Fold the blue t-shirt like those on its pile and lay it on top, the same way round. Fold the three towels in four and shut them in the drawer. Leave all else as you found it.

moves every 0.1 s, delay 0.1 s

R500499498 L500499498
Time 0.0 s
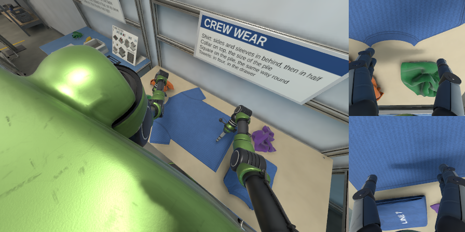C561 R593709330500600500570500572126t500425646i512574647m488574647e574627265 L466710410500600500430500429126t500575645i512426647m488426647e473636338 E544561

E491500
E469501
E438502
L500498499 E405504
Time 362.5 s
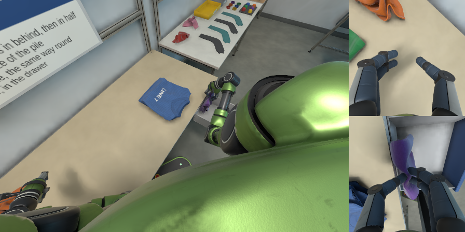C563 R570685384500600500585500447000t500493641i512509645m488510646e555650297 L349657239444582510500488599038t500528645i512473646m488473646e455654222 E474563

R502522495
R508519492
R514517489
R517514488
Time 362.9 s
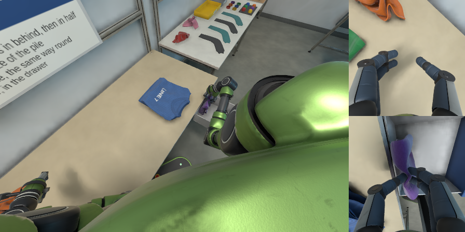C563 R570693383500600500585500447000t500493641i512509645m488510646e555651294 L349657239444582510500488599038t500528645i512473646m488473646e455654222 E474563

R518513487
R518513487
R517514487
R517515488
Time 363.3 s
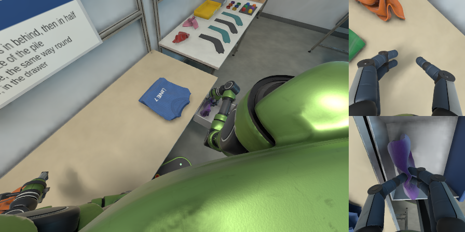C563 R575698380500600500585500447000t500493641i512509645m488510646e555652292 L349657239444582510500488599038t500528645i512473646m488473646e455655222 E474563

R517515488
R518515488
R518515488
R517516488
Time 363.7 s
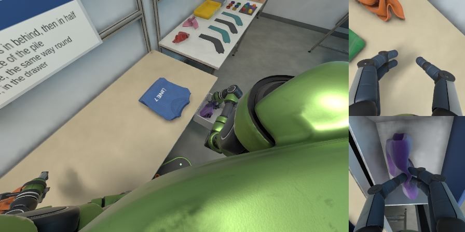C563 R581703376500600501585500447000t500493641i512509645m488510646e556652290 L349657239444582510500488599038t500528645i512473646m488473646e455655222 E474563

R516516489
R516516489
R516517489
R516517489
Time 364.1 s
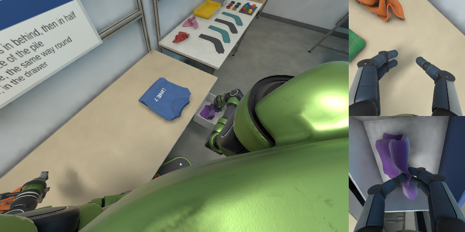C563 R586708372500600500585500447000t500493641i512509645m488510646e557652289 L349657239444582510500488599038t500528645i512473646m488473646e455655222 E474563

R516518490
R516518490
R515518490
R515518490
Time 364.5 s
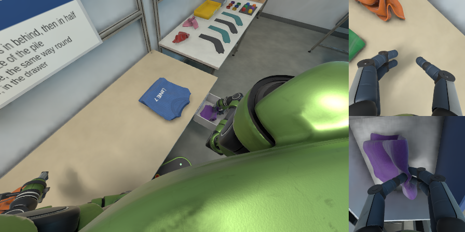C563 R592715369500600501585500447000t500493641i512509645m488510646e558652289 L348657239444582510500488599038t500528645i512473646m488473646e455655222 E474563

R514519490
R514519490
R513519491
R512519492
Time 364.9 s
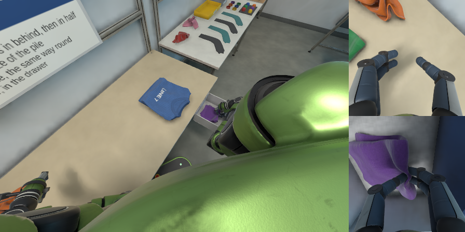C563 R597721366500600501585500447000t500493641i512509645m488510646e560652289 L348657239444582510500488599038t500528645i512473646m488473646e455655222 E474563

R510517493
R508514494
R505510496
R503507497
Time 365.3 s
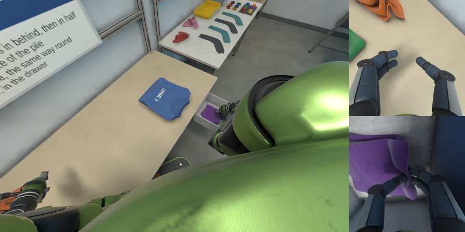C563 R600727364500600501585500447000t500493641i512509645m488510646e562651290 L348657239444582510500488599038t500528645i512473646m488473646e455655222 E474563

R502504498
R501502498
hold
hold
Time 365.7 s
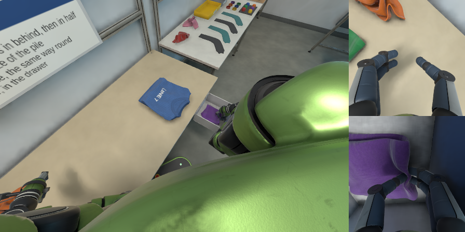C563 R601729363500600501585500447000t500493641i512509645m488510646e562651290 L348657239444582510500488599038t500528645i512473646m488473646e455655222 E474563

R500501499
R499502500500500500500t500518490i500484492m500480490
R499503500t500503499i500497498m500494496
Rt500489503i500509501m500507499
R499501500t500485504i500511501m500510500
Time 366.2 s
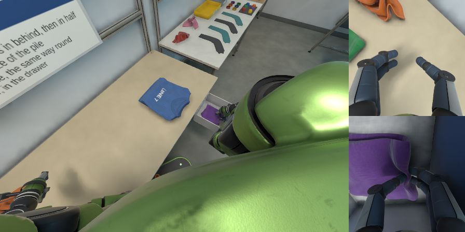C563 R601730364500600501585500447001t500493641i512510645m488511647e563651290 L348657240444582510500488599038t500528645i512473646m488473646e455655222 E474563

R498500500t500484504i500510501m500509500
Rt500488503i500507501m500507501
R499498500t500492502i500502500m500502500
R500494499i500499500
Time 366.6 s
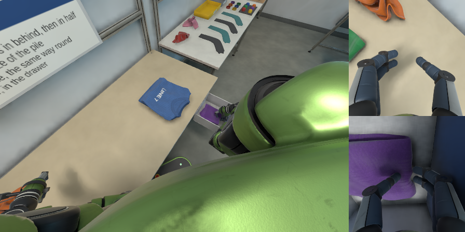C563 R600730364500600501585500447027t500477645i512522647m488521647e562651290 L348657239444582510500488599038t500528645i512473646m488473646e455655222 E474563

R500490499m500499500
R499484499t500499500m500499500
R499477500t500502500
R498468501t500504499
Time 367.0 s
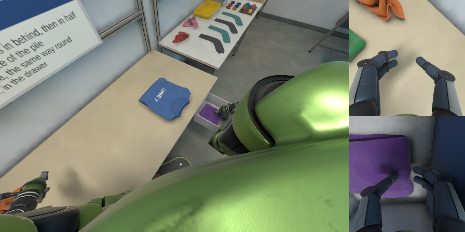C563 R600727364500600500585500447031t500473647i512521647m488521647e562651290 L348657239444582510500488599038t500528645i512473646m488473646e455654222 E474563

R497460501t500505499
R495452502
R492447503
R489444504
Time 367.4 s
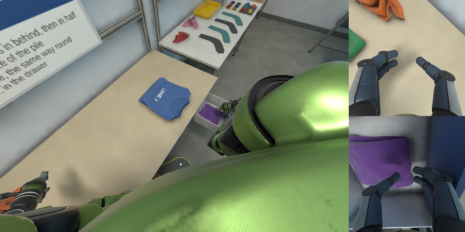C563 R600716364500600501585500447026t500478646i512521647m488521646e560652288 L348657239444582510500488599038t500528645i512473646m488473646e455655222 E474563

R487444503
R486446502
R485449501
R485457500
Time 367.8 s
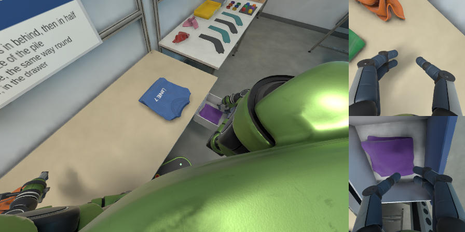C563 R596697366500600501585500447025t500478646i512521647m488521646e559652288 L348657239444582510500488599038t500528645i512473646m488473646e455655222 E474563

R486465498
R491478498
R495489498
hold
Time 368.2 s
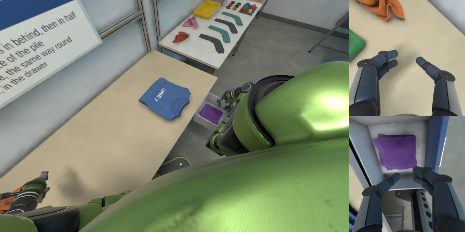C563 R591685366500600501585500447025t500478646i512521647m488521646e558652288 L349657239444582510500488599038t500528645i512473646m488473646e455655222 E474563

hold
hold
R500497499 L500498499
R500491499e500492500 L500492498e500492500
R500483499e500483500 L500484498e501483500
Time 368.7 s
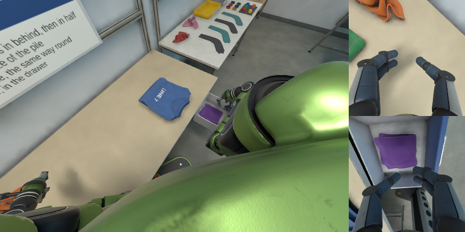C563 R591684365500600500585500447025t500478646i512521647m488521646e558652288 L348657239444582510500488599038t500528645i512473646m488473646e455655222 E474563

R500474499e500475501 L500475499e500476500
R500468499e501473501 L500468499e497473500
R500467499e501472501 L500467499e497473500
R500468499e501472501 L500468499e498473500
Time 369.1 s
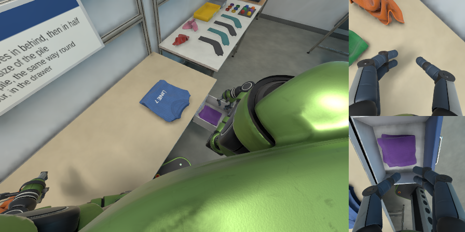C563 R591683366500600500585500447025t500478646i512521647m488521646e558653288 L348656239444582510500488599038t500528645i512473646m488473646e455656222 E474563

R500471499e500472501 L500471499e500473500
R500472499e500472500 L500472499e500473500
R500473499e500473500 L500474499e501472500
R500476499e500473499 L500477499e503472500
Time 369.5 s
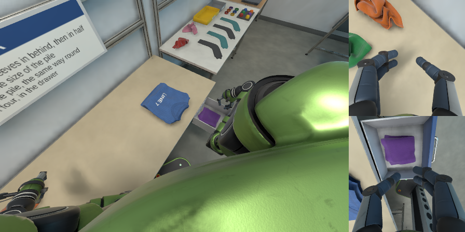C563 R591682366500600500585500447025t500478646i512521647m488521646e559652289 L348655239444582510500488599038t500528645i512473646m488473646e454655222 E474563

R500483499e499477498 L501484499e505476500
hold
hold
hold
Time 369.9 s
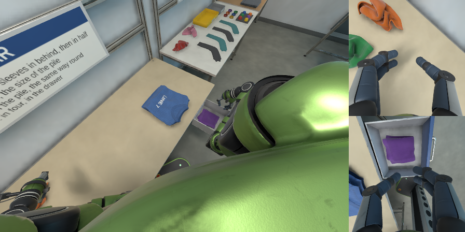C563 R591684366500600500585500447025t500478646i512521647m488521646e558652288 L349657240444582510500488599038t500528645i512473646m488473646e455655222 E474563

hold
B499502502
L499499498 B496508507
R500498498 B492516516
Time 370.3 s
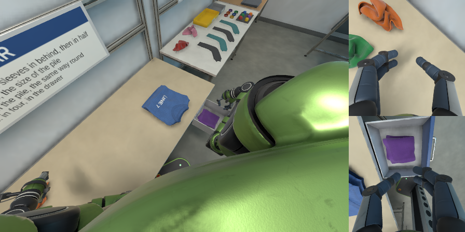C563 R590685365500600500585500447025t500478646i512521647m488521646e558652288 L348657239444582510500488599038t500528645i512473646m488473646e455654222 E474563

B487526526
B482535535
B477542542
B474547548
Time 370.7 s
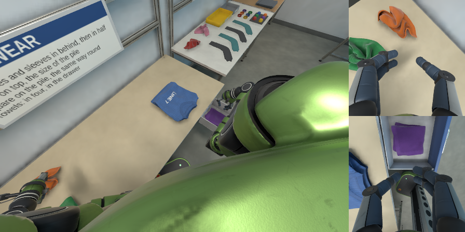C563 R590684364500600500585500447025t500478646i512521647m488521646e560652287 L348657238444582510500488599038t500528645i512473646m488473646e456654224 E474563

L501499498 B471552553
B470555557
B468557559
B468558560
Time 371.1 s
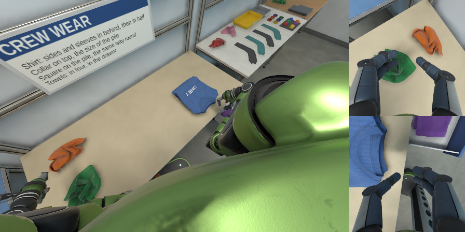C563 R591684365500600500585500447025t500478646i512521647m488521646e562652289 L349657239444582510500488599038t500528645i512473646m488473646e457654226 E474563

B468557559
B470555557
B472551553
B475546548
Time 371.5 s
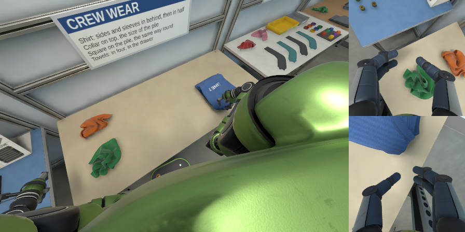C563 R591684366500600500585500447025t500478646i512521647m488521646e563652290 L349657239444582510500487599038t500528645i512473646m488473646e458655226 E474563

B478540541
B482533533
B487525525
B492516516
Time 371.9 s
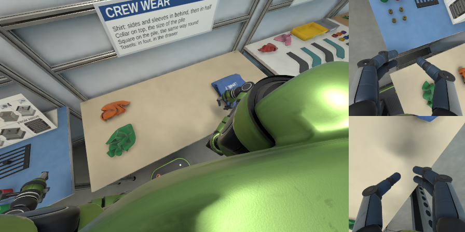C563 R591684366500600501585500447025t500478646i512521647m488521646e561652290 L349657240444582511500487599038t500528645i512473646m488473646e457655225 E474563

B497506507
hold
hold
hold
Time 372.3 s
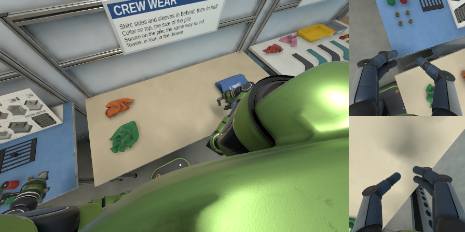C563 R591684366500600500585500447025t500478646i512521647m488521646e559652288 L349657240444582510500487599038t500528645i512473646m488473646e456654223 E474563

hold
hold
hold
hold
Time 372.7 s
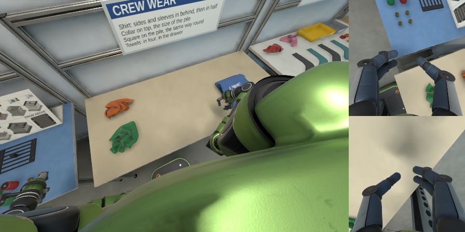C563 R591684366500600500585500447025t500478646i512521647m488521646e558652288 L349657239444582510500487599038t500528645i512473646m488473646e455655222 E474563

hold
hold
E506500
E528500
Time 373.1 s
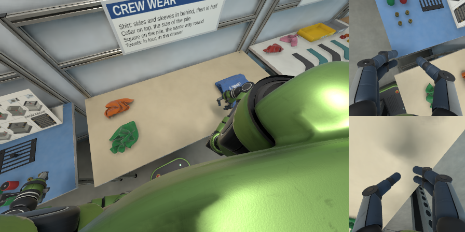C563 R591684365500600500585500447025t500478646i512521647m488521646e558652288 L349657239444582510500488599038t500528645i512473646m488473646e455654222 E474563

E561500
E593500
E615500
E620500
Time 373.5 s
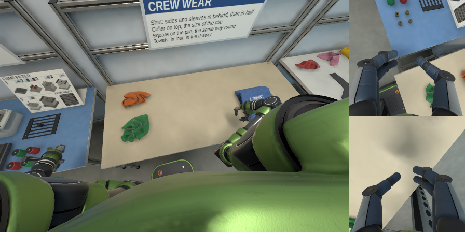C563 R623684336500600500567500426025t500478646i512521647m488521646e571652271 L356657280449582525527488596038t500528645i512473646m488473646e454655235 E490563

E607500
E578500
hold
hold
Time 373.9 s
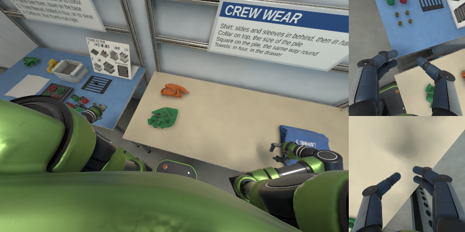C563 R654684275500600500530500405025t500478646i512521647m488521646e579652238 L388657337464582544565488575038t500528645i512473646m488473646e458655255 E515563

hold
hold
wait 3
L502500500499501500500t500495500i500504500m500504500
L506501500498503500500
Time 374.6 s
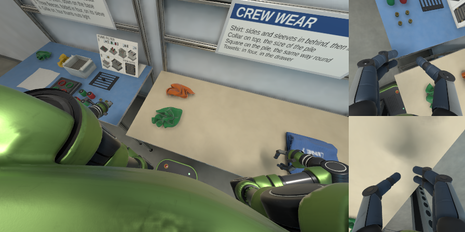C563 R656684269500600500526500403025t500478646i512521647m488521646e579652235 L393657342466582546568488573038t500528645i512473646m488473646e459655257 E517563

L511502501496506500500t500499500i500501500m500501500
L517504502495509499500t500493498i500505499m500505499
L523506504493512499500t500499500i500501500m500502500
L529509506491514499500t500493498i500505499m500504499
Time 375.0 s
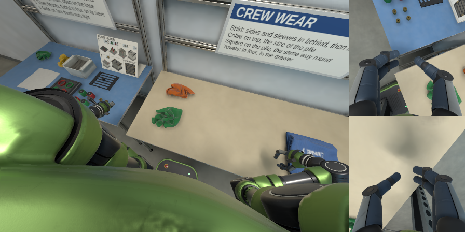C563 R656684269500600500526500403025t500478646i512521647m488521646e579652235 L396658342468584545571490569031t500524645i512476646m488476646e458655257 E517563

L534512506490516499500t500502501i500499501m500499501
L537515507489517499500i500499501m500499501
L538517507489518499500
L539519507488519499500
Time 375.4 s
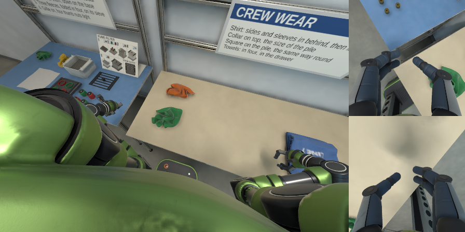C563 R656684269500600500526500403025t500478646i512521647m488521646e579652235 L407661345476588540582496557027t500522645i512478646m488477646e457655257 E517563

L539520507488519499500
L540522507489519499500
L540524507489518499500
L541525507489518499500
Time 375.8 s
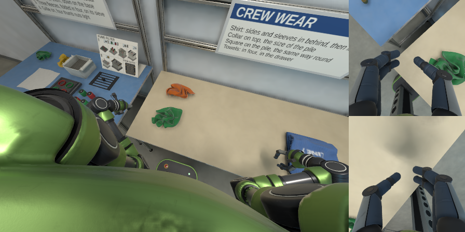C563 R656684269500600500526500403025t500478646i512521647m488521646e579652235 L420668347484593532592503538029t500523645i512477647m488477647e454655258 E517563

L541526507489518499500
L541527507489518499500
L541528507489516498500
L541528507489514497500
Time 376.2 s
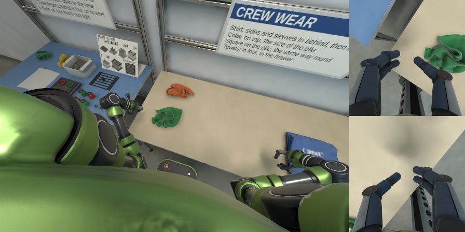C563 R656684269500600500526500403025t500478646i512521647m488521646e579652235 L434677350490597522598506518029t500523645i512477647m488477647e452655260 E517563

L540530507490511497500
L538531507491509497500
L536532506491507497500
L534532506492506497500
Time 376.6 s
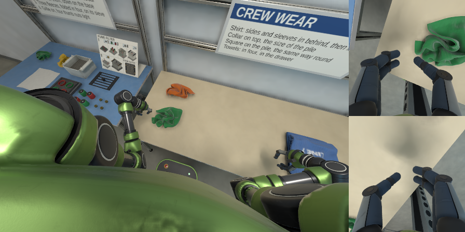C563 R656684269500600500526500403025t500478646i512521647m488521646e579652235 L448687352495599511600504503029t500523645i512477647m488477647e451655264 E517563

L529529505493505497500
L524525504495505497500
L518518503496504498500
L513512502
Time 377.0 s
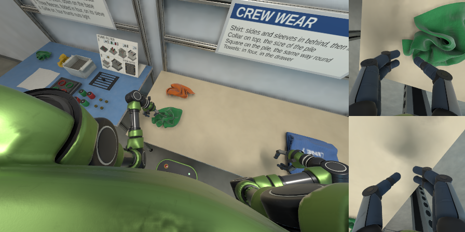C563 R656684269500600500526500403025t500478646i512521647m488521646e579652235 L458697354498600502600502496029t500523645i512477647m488477647e451655268 E517563

L507507501499501499500
hold
hold
hold
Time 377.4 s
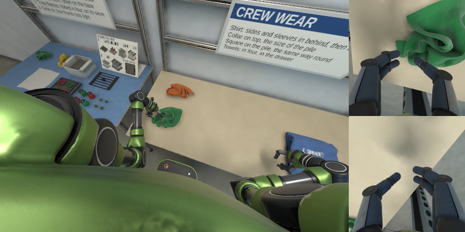C563 R656684269500600500526500403025t500478646i512521647m488521646e579652234 L462701354500600500600500494029t500523645i512477647m488477647e451655270 E517563

L499500501500498500500t500504500i500496500m500496500
L498500504500495500500t500505500i500495500
L498500509500491500500i500496500
L499500514500487500500
L500500517500484500500
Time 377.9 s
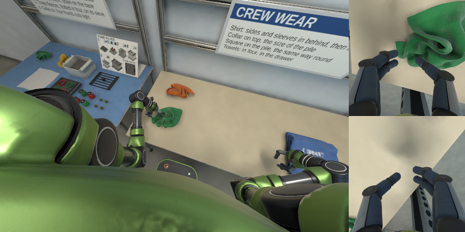C563 R656684269500600500526500403025t500478646i512521647m488521646e579652235 L462701356500600500600500499037t500528645i512474647m488474647e451655270 E517563

L502500520500482500500
L503500520500481499500
L504501521500481499500
L505502521501481500500
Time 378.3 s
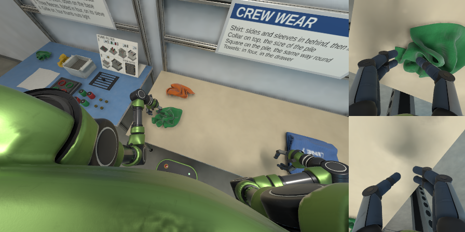C563 R656684269500600500526500403025t500478646i512521647m488521646e579652234 L462701362500600499598500518038t500528645i512473647m488473647e451654273 E517563

L505503521501481500500
L506509518501484500500
L505513514501489500500
L504514510500493500500
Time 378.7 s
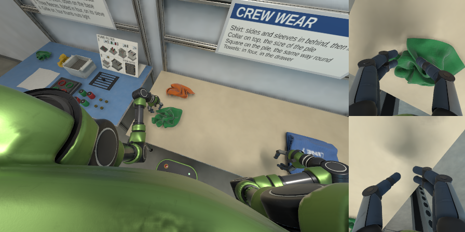C563 R656684269500600500526500403025t500478646i512521647m488521646e579652234 L464702369500600500592500538038t500528645i512473647m488473647e451654276 E517563

L502512506500496500500
hold
hold
hold
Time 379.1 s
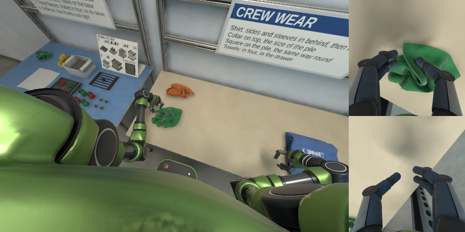C563 R656684269500600500526500403025t500478646i512521647m488521646e579652234 L465707372500600499590500544038t500528645i512473647m488473647e451654278 E517563

hold
L500505500
L500511500
L500517500
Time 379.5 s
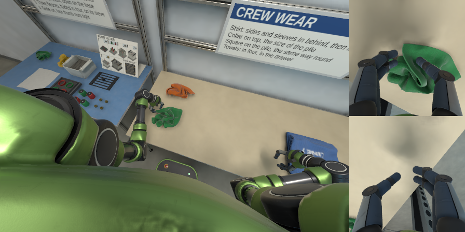C563 R656684269500600500526500403025t500478646i512521647m488521646e579652235 L465708372500600500590500545038t500528645i512473647m488473647e451654278 E517563

L500520500
L500520501
L500518500
L500511500
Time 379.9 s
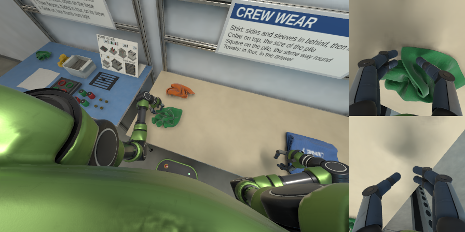C563 R656684269500600500526500403025t500478646i512521647m488521646e579652234 L466714372500600499590500545038t500528645i512473647m488473647e451654278 E517563

hold
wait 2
L499500499
L499501499
hold
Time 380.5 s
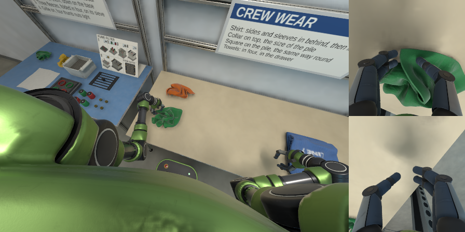C563 R656684269500600500526500403025t500478646i512521647m488521646e579652234 L466716372500600500590500544038t500528645i512473647m488473647e451654279 E517563

L499502500
hold
L499502500
hold
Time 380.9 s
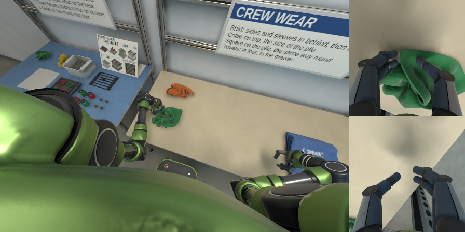C563 R656684269500600500526500403025t500478646i512521647m488521646e579652234 L466717372500600500590500544038t500528645i512473647m488473647e451654279 E517563

L499502499
hold
hold
hold
Lt500496500i500505500m500505500
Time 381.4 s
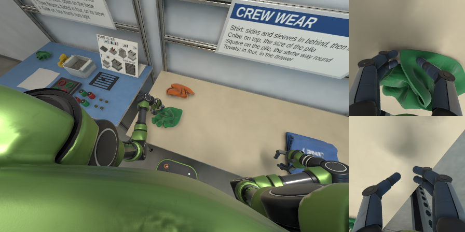C563 R656684269500600500526500403025t500478646i512521647m488521646e579652235 L466718372500600500590500545038t500528645i512473647m488473647e451654279 E517563

Lt500495500
Li500506500m500506500
Lt500495500i500506500m500506500
Lt500495500i500506500m500506500
L499501499t500495500i500506500m500506500
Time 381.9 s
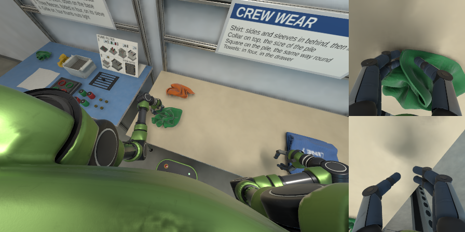C563 R656684269500600500526500403025t500478646i512521647m488521646e579652234 L466718372500600500590500545027t500523645i512479647m488479647e451654279 E517563

Lt500495500i500506500m500506500
Lt500495500i500506500m500506500
L499502499t500495500i500506500m500506500
Lt500495500i500506500m500506500
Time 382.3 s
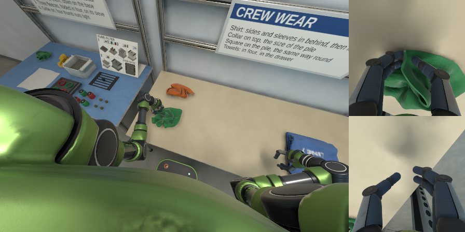C563 R656684269500600500526500403025t500478646i512521647m488521646e579652235 L466718372500600500590500544014t500518645i512486647m488486647e451654279 E517563

L499501499t500495500i500506499m500506499
Lt500495500i500506499m500506499
Lt500495500i500506500m500506500
L499502499t500500499i500506500
